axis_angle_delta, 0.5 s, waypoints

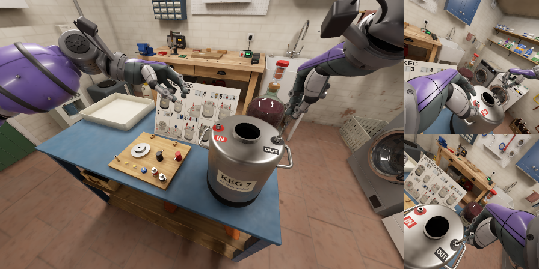R 485 -89 358, 0 0 -100, 98 17 0, 0, tips 15 38 124, 25 51 126, 6 52 125, -10 41 59. L 464 189 364, -29 -82 -49, -95 32 3, 23, tips 15 -28 125, 24 -66 126, 6 -66 125, -10 -40 66. Base. Head 18 43. Camera 176 26 522, 70 23 -68, 32 -95 0

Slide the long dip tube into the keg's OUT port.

right position: -0.1 0.2 -5.8; rotation: 0.91 0.41 -0.09 0.1; thumb: 0.2 0.6 -0.2; index: -0.2 -0.5 -0.2; middle: 0.0 -0.2 -0.1; ring: 0.0 0.0 0.0
left position: -2.5 10.8 -5.0; rotation: 0.95 -0.28 0.10 19.3; gripper: 2.4; thumb: 0.0 -0.1 0.0; index: 0.0 0.0 0.0; middle: 0.0 -0.1 0.0; ring: 0.0 0.0 0.0
base: 0.0 0.0 0.0
head: -0.6 -0.2
